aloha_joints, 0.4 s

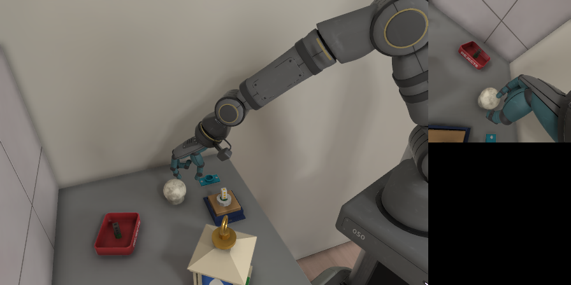R joints 53 27 3 105 7 12 -14, 396 -375 87, -3 -1 -100, 72 -69 -1, 19, tips 12 17 104, 13 61 106, 5 36 62. Torso joints 518. Base. Camera 672 115 580, -48 -66 -58, -81 59 -1
[0.932, 0.464, 0.060, 1.834, 0.129, 0.217, -0.250, 0.24, 0.012, 0.017, 0.104, 0.013, 0.061, 0.106, 0.005, 0.036, 0.062, 0.518, 0.000, 0.000, 0.000]

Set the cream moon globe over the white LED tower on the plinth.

[1.268, 0.659, 0.410, 1.577, 0.193, 0.390, -0.716, 0.23, 0.012, 0.017, 0.104, 0.013, 0.060, 0.106, 0.005, 0.036, 0.062, 0.518, 0.000, 0.000, 0.001]
